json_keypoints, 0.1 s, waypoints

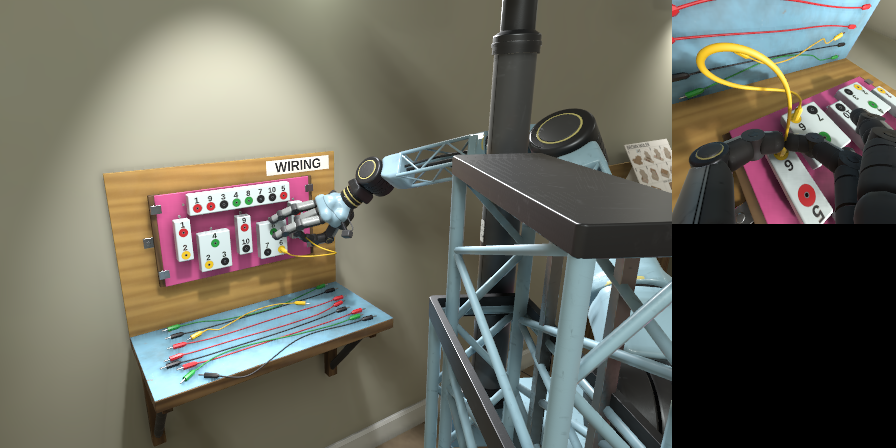R -392 795 936, -73 19 -66, -64 -51 57, 0, tips 0 -11 155, 30 95 176, 0 9 157, -30 94 176. Base. Camera -316 -411 1342, 2 96 -29, 100 -2 -1
{"arm": {"points": [-304.5, 772.3, 1014.6, -385.5, 799.8, 929.9, -398.4, 789.5, 941.2], "thumb": [0.0, -11.2, 155.2], "index": [30.3, 94.8, 175.7], "middle": [0.0, 8.9, 157.0], "ring": [-30.3, 94.3, 176.2]}, "base": [0.0, 0.0, 0.000]}

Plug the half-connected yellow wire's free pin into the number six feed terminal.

{"arm": {"points": [-309.0, 776.8, 1015.9, -389.0, 804.5, 930.1, -402.6, 794.0, 941.9], "thumb": [0.0, 1.8, 147.9], "index": [30.3, 94.9, 175.6], "middle": [0.0, -14.1, 143.9], "ring": [-30.3, 95.0, 175.8]}}
